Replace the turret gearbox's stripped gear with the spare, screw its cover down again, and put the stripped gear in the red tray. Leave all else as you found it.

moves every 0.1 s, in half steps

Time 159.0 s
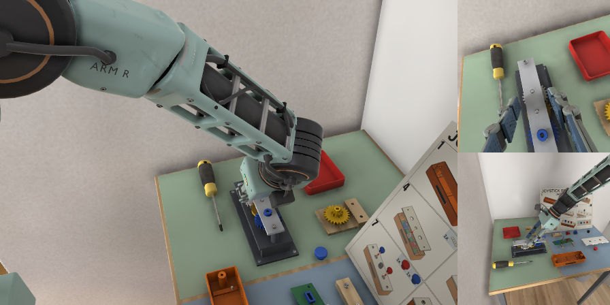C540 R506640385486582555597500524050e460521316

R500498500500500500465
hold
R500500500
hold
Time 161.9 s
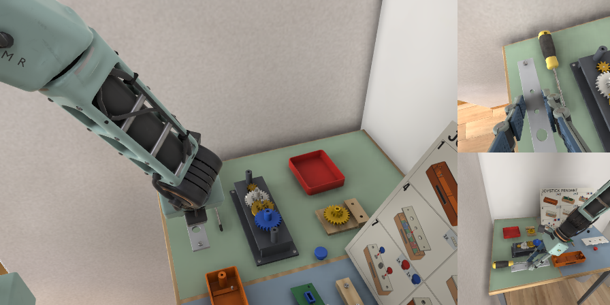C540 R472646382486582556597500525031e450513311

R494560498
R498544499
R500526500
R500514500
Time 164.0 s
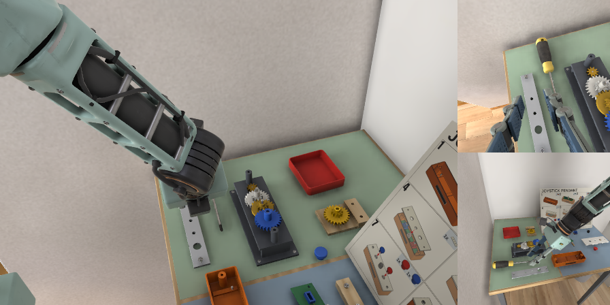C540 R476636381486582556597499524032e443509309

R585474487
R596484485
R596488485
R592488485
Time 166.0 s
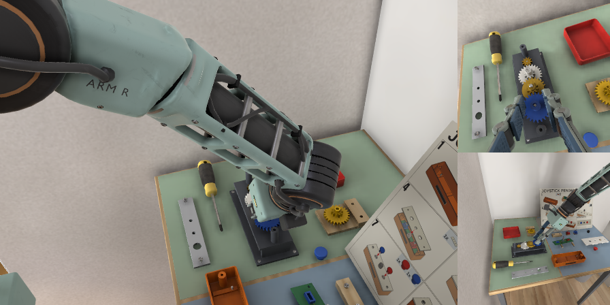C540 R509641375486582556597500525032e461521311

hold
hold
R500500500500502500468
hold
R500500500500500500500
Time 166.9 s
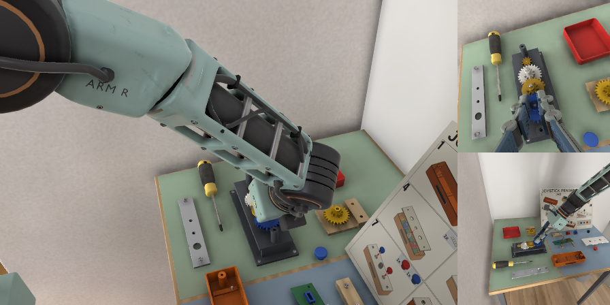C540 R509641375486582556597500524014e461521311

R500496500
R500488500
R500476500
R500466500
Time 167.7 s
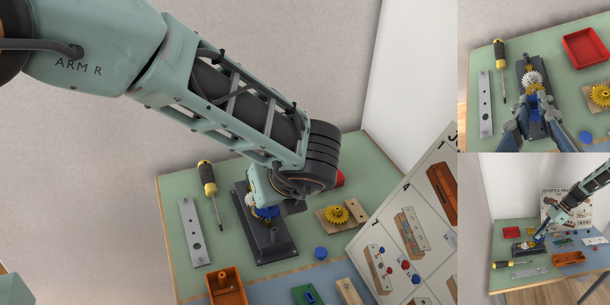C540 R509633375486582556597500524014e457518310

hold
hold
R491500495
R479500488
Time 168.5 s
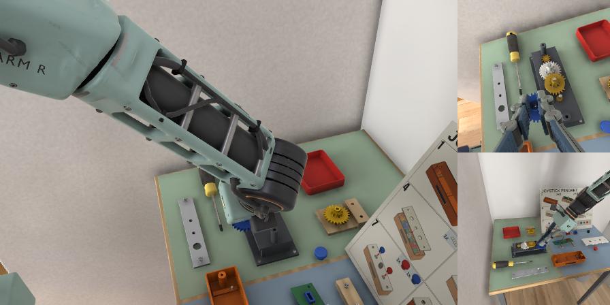C540 R497635369487582556597499524014e452513307

R459546479
R473558486
R484562492
R491560495
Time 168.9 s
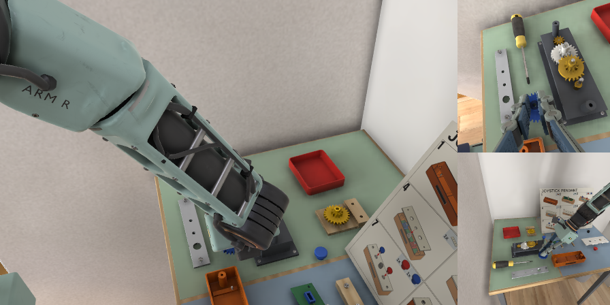C540 R491648366485582556597500525014e456516306

R495548496
R496534499
R498518499
R500510500
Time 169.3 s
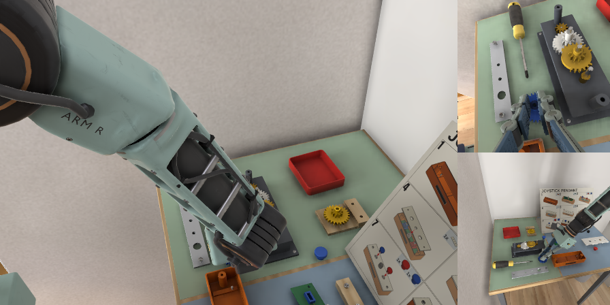C540 R490654366486582556597500525014e462520306

hold
hold
R500502500500502500518
hold
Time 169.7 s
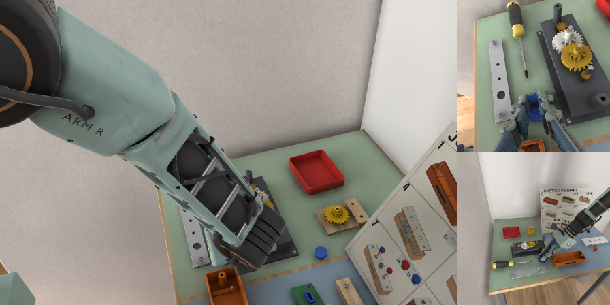C540 R490654366486582556597500524016e462520306

R500502500500500500500
hold
R502498501
R500492500
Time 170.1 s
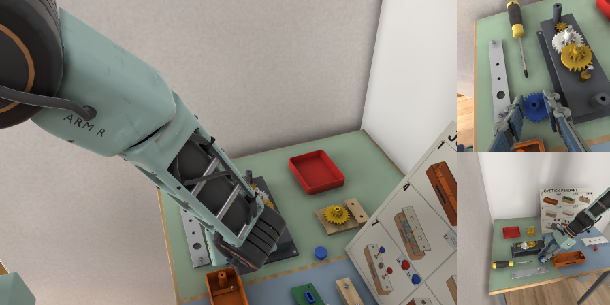C540 R491654366486582556597500524032e462521306

R500482500
R500468500
R500456500
R500444500
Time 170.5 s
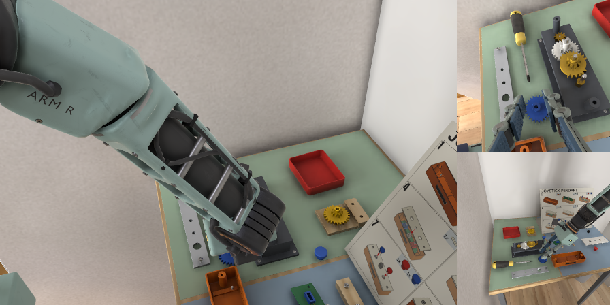C540 R491646366486582556597500524032e457517305

R501436503500500500497
R511440512
R521452524
R537464540
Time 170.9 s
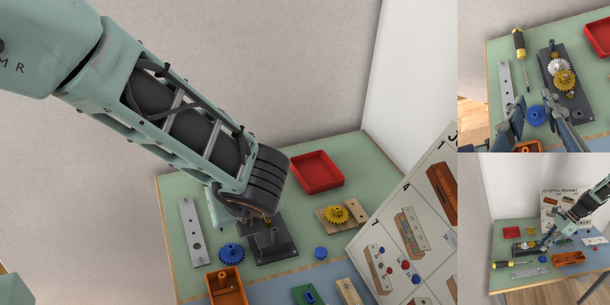C540 R494634369486582556597500524029e449511306

R547474554
R552486558
R547490553
R535494540
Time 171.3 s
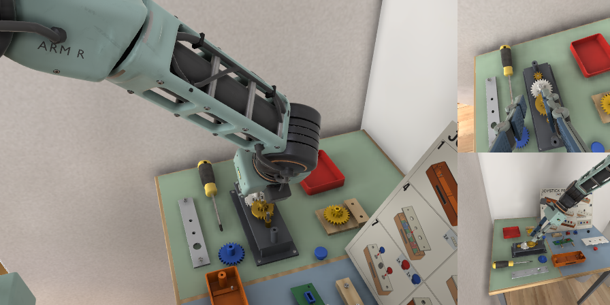C540 R505631381486582555597501524029e454516312

R523496525
R511498512
hold
hold
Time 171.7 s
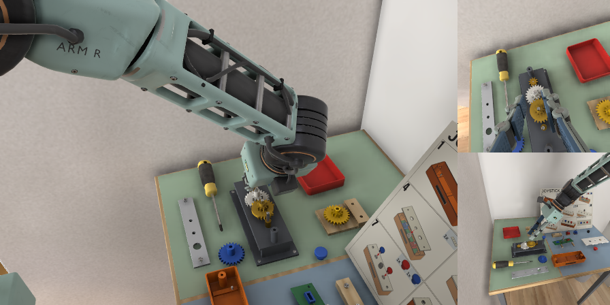C540 R507631383486582555597500524029e456517313

hold
R502508501
R500518500
R500532500
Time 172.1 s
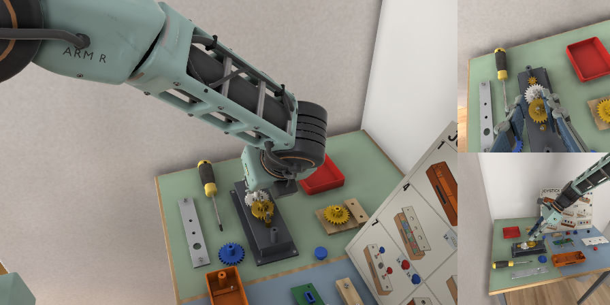C540 R507633383486582556597500524029e457518313

R500540500
R500540500
R500532500
R500520500
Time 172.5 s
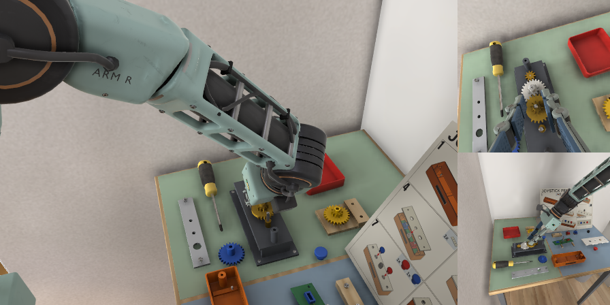C540 R507641383486582556597500524029e461522314

R500510500
hold
R500500500
R500500500500500500471
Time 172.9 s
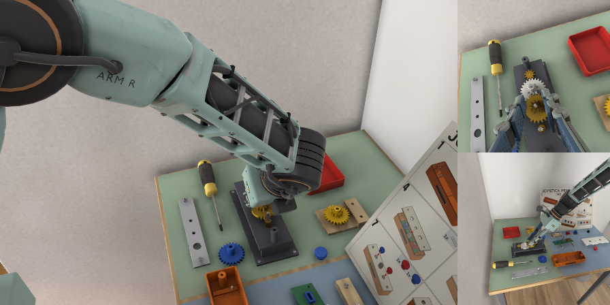C540 R507642383486582556597500524029e462522314

hold
R500500500
hold
hold
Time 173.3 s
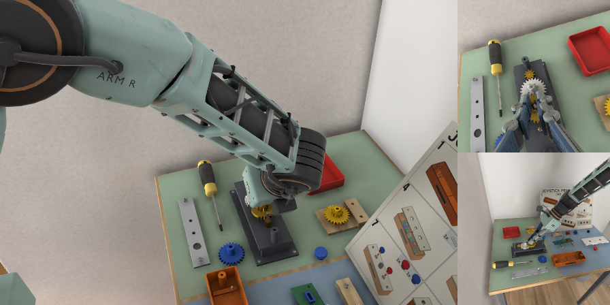C540 R507642383486582556597500524011e462522314

hold
hold
R500494500
R500486500
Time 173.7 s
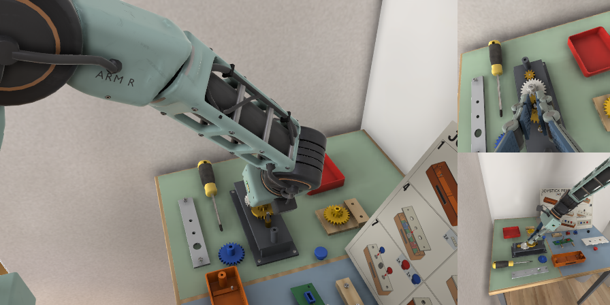C540 R507642383486582556597500524010e461522314

R500472500
R500462500
R500462500
R500470500
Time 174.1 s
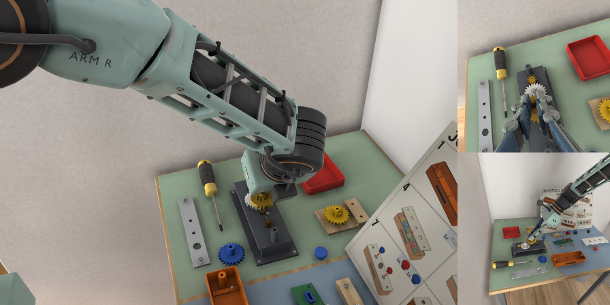C540 R507634383486582556597500524010e458519314

R500484500
hold
hold
R509500510
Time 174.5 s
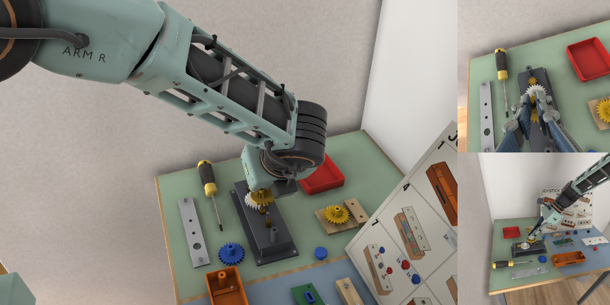C540 R507632383486582556597500524010e457518313

R521500520500504500500
R537502538500508500500
R552500556500512500500
R565500569500516500500
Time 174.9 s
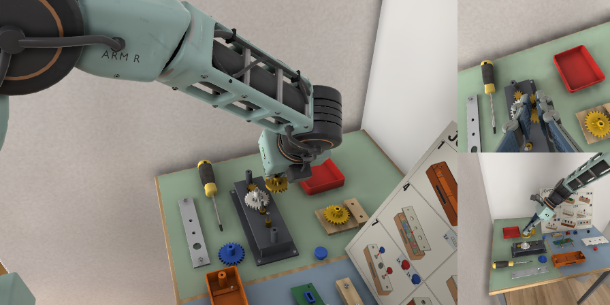C540 R516633393489582556598501518010e460522318

R571502576501518498500
R572508578501518498500
R570518573501518498500
R564526567503516499500
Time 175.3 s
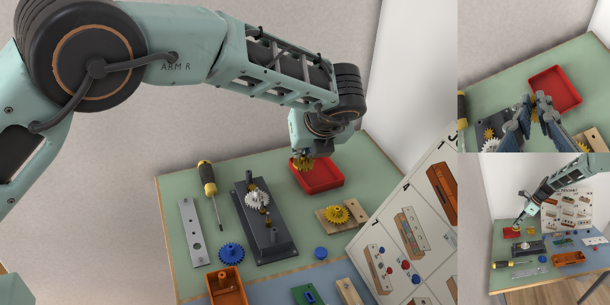C540 R532635409496583556600501506010e467534329

R555530555503514499500
R539526539503512497500
R525518526503508497500
R511506510
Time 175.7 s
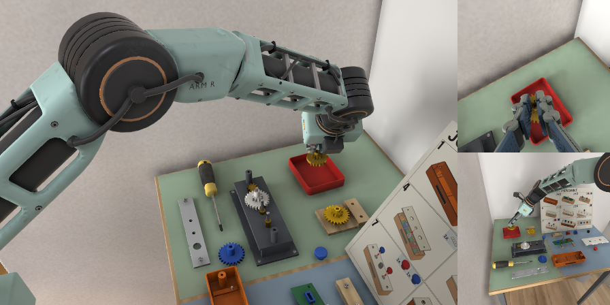C540 R539640417501582558600500499010e471544335

R503502503
hold
hold
R500510500
R500522500
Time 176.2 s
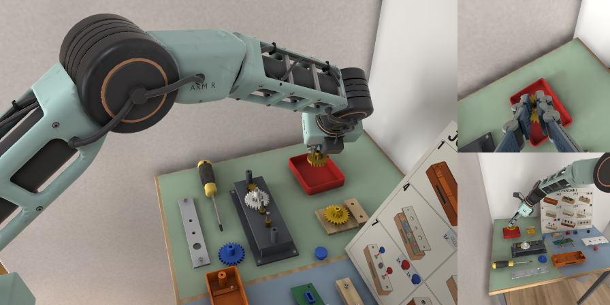C540 R539641417501582558600500499010e471545335

R499536502
R499544502
R500540500
R500532500
